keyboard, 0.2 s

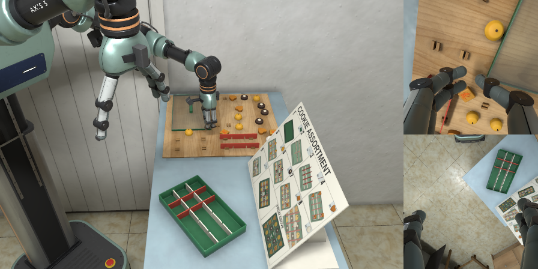R -123 363 518, 0 100 0, 60 0 80, 126, tips 0 -75 146, 12 74 147, -12 74 147. L 19 820 1085, 0 100 -1, -29 1 96, 11, tips 0 15 145, 12 -14 146, -12 -13 146. Base. Camera 1741, 0 63 78, 100 0 0

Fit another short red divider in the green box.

L> d5 w40 e2
